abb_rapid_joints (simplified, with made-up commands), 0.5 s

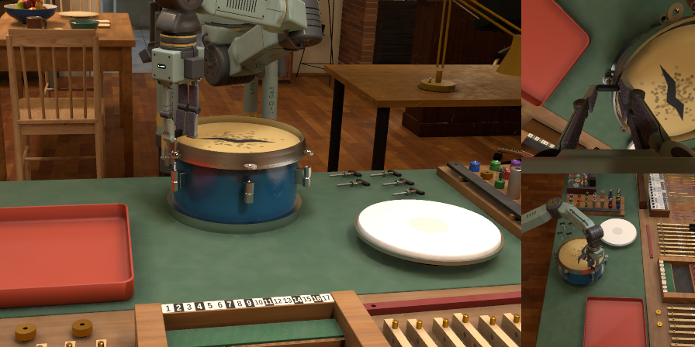R joints -22 114 84 75 -111 -101 -99, 765 -187 189, 0 0 -100, -68 74 0, 35. Torso joints 607. Base. Camera 2029 -320 554, -92 21 -33, 21 98 4
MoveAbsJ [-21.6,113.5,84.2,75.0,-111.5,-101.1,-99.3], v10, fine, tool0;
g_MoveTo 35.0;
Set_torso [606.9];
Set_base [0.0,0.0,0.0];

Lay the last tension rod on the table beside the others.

MoveAbsJ [-22.8,116.3,86.3,76.3,-114.9,-99.1,-155.0], v30, fine, tool0;
g_MoveTo 31.8;
Set_base [0.1,0.0,0.0];
